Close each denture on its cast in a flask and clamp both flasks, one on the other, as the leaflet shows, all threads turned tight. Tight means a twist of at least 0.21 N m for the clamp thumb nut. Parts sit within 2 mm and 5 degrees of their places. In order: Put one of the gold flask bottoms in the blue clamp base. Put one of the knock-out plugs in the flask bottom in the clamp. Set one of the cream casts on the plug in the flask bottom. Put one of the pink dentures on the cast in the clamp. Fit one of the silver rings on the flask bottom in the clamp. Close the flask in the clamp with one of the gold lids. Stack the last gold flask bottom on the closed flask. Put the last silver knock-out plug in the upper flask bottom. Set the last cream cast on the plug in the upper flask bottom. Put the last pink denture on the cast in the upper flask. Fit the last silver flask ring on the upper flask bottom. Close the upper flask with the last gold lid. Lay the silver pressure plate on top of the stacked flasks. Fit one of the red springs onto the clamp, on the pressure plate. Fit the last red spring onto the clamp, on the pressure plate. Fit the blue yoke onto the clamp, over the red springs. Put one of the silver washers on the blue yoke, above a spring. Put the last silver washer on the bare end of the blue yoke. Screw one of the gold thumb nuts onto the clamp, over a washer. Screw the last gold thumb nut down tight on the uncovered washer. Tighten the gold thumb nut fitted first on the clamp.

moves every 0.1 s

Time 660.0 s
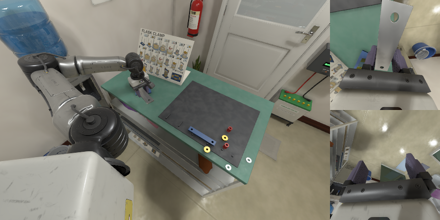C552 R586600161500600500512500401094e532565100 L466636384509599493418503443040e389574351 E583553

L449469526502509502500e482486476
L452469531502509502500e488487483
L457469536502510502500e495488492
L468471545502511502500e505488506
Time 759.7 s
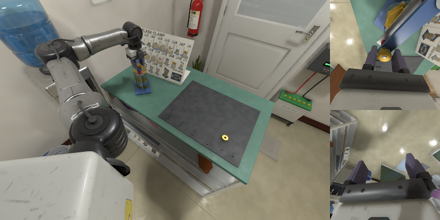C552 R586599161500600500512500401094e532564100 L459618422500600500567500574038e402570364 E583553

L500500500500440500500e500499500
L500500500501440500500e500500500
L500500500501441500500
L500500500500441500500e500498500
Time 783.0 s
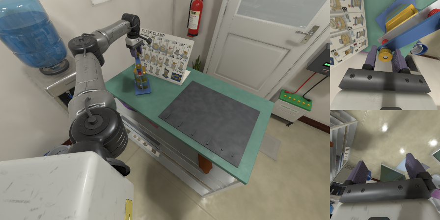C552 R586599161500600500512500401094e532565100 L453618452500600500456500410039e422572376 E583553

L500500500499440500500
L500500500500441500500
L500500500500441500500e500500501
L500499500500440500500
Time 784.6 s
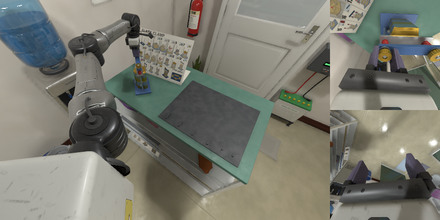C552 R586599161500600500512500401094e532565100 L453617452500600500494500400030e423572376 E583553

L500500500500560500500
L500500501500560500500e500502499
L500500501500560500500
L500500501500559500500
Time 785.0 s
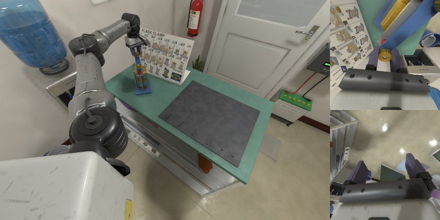C552 R586599161500600500512500401094e532565100 L453618452500600499419500442030e423572376 E583553

L500500501500559500500e500502500
L500500501501560500500
L501500501501560500500
L501500501500560500500e500500499
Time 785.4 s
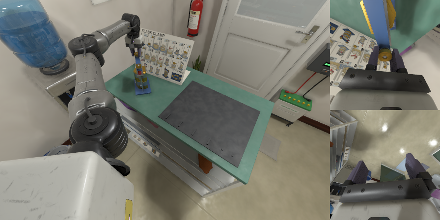C552 R586599161500600500512500401094e532565100 L453618452500600500404500527030e422572376 E583553

L501500501500559500500
L501500501500559500500
L501500501500560499500e500502500
L501500501500560499500
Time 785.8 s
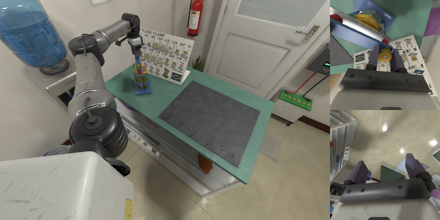C552 R586599161500600500512500401094e532565100 L453618452500600500460500592030e422572376 E583553

L501500501500560500500
L501500501500560500500e500501499
L501500501500559500500
L501500500500559500500
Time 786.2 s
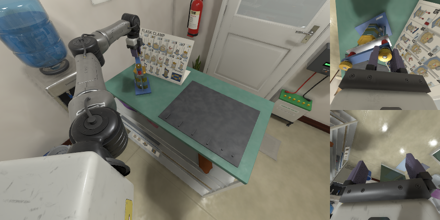C552 R586599161500600500512500401094e532565100 L453618452500600500546500589030e423572376 E583553

L501500500500560500500e500502501
L501500500500560500500
L501500500500560500500
L501500500500560500500e501501502
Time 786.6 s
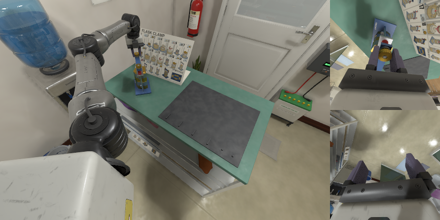C552 R586599161500600500512500401094e532565100 L453618452500600500595500530030e422572376 E583553

L501500500500556500510
L501500500500535500509
hold
hold
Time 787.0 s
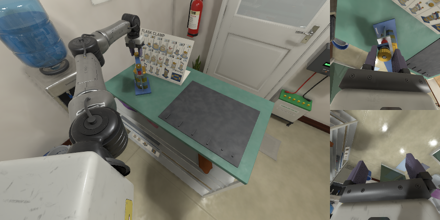C552 R586599161500600500512500401094e532565100 L453618452500600500597500477039e422572376 E583553

hold
hold
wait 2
L500500500500476500500
L500500500500451500500e500500500
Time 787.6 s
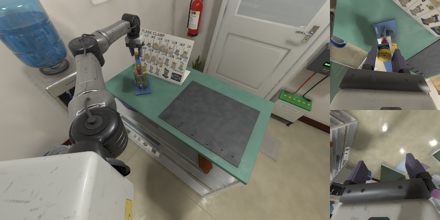C552 R586599161500600500512500401094e532565100 L453618452500600500598500482039e422572376 E583553

L500500500500441500500
L500500500500441500500e500501500
L499500500500441500500
L500500500500440500500e500502500
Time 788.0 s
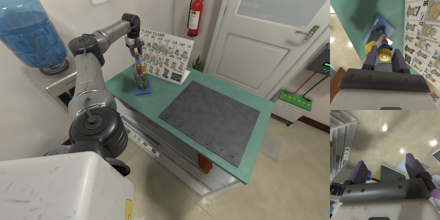C552 R586599161500600500512500401094e532565100 L453618452500600500570500571039e423572376 E583553

L500500500500440500500
L500500500500441500500
L500500500500441500500e500501500
L500500500500441500500
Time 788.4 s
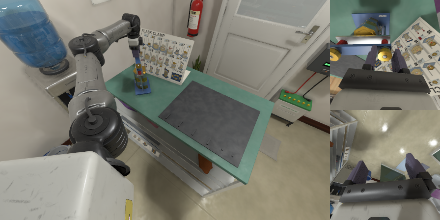C552 R586599161500600500512500401094e532565100 L453618452500600500488500599039e423572376 E583553

L500500500500441500500
L500500500500441500500e499501499
L500500500501440500500
L500500500500441500500
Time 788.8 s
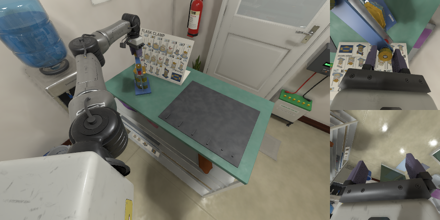C552 R586599161500600500512500401094e532565100 L453618452500600500415500553039e423572376 E583553

L500500500500441500500e500500500
L500500500500441500500
L499500500500440500500e499503500
L499500500500440500500
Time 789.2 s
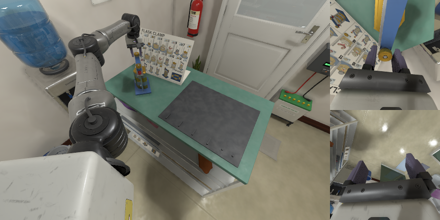C552 R586599161500600500512500401094e532565100 L453618452500600500402500479039e422572376 E583553

L500500500500441500500
L500500500500441500500
L500500500500441500500e499501499
L500500500500440500500
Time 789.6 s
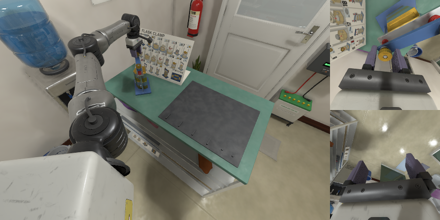C552 R586599161500600500512500401094e532565100 L453618452500600500465500406039e422572376 E583553

L500500500500440500500e500501500
L500500500500441500500
L500500500499441500500e501501500
L500500500499445500482
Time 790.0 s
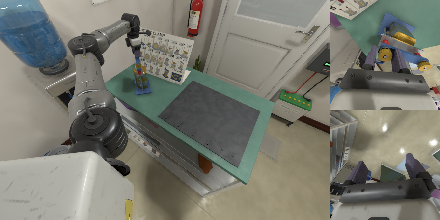C552 R586599161500600500512500401094e532565100 L453618452500600500551500414039e422572376 E583553

L501500500500465500500
hold
hold
L500500500500500500500
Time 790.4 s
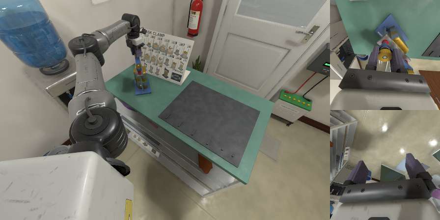C552 R586599161500600500512500401094e532565100 L453618452500600500575500434031e423572376 E583553

hold
L500500500500504500500
L500500500500525500500
L500500500500547500500e499503499
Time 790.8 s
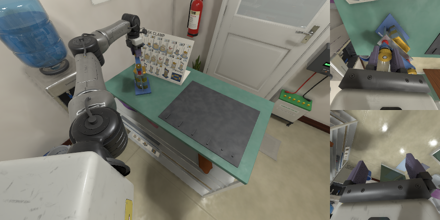C552 R586599161500600500512500401094e532565100 L453618452500600500564500423030e423572376 E583553

L500500500500557500500
L499500500500560500500
L500500500500560500500e499501499
L500500500500560500500
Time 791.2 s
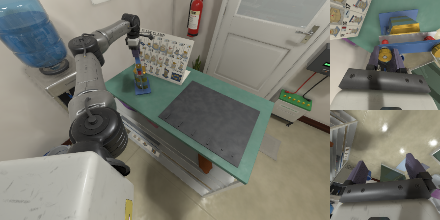C552 R586599161500600500512500401094e532565100 L453618452500600500482500402029e422572376 E583553

L500500500500559500500
L500500500500559500500e499501499
L500500500500560500500
L500500500500560500500
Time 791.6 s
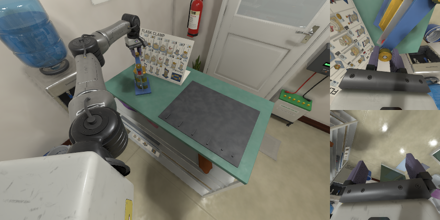C552 R586599161500600500512500401094e532565100 L453618452500600500412500452029e422572376 E583553

L500500501500560500500e501501501
L500500501500560500500
L500500501500559500500
L500500501500559500500e500502500
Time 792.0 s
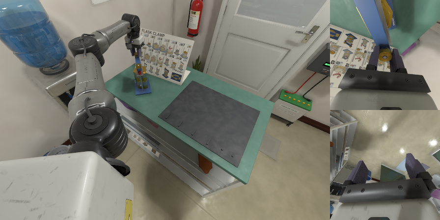C552 R586599161500600500512500401094e532565100 L453618452500600500408500539029e422572376 E583553

L500500500500560500500
L500500500500560500500
L500500500500559500500e500500501
L500500500500559500500
